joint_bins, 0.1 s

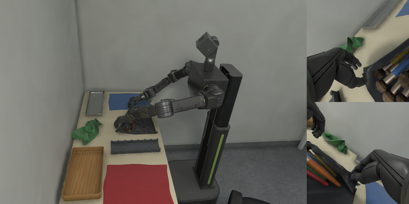R joints 15 55 -44 112 -9 -34 76, 528 -218 71, 45 20 -87, 88 5 47, 0, tips 14 32 105, 18 42 105, 4 39 105, -11 38 102, -23 40 91. L joints 85 14 -122 78 36 -35 89, 605 -11 52, 9 -10 -99, -94 31 -12, 29, tips 13 -18 104, 18 -60 106, 4 -60 105, -10 -61 102, -23 -63 92. Torso joints 737. Base. Camera 636 1297 1069, -16 -84 -52, -99 14 7

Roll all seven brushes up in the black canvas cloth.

128 128 128 128 128 128 128 2 128 128 128 128 128 128 128 128 128 128 128 128 128 128 128 122 125 130 117 135 132 115 95 128 128 128 128 128 128 128 128 128 128 128 128 128 128 128 128 128 128 128
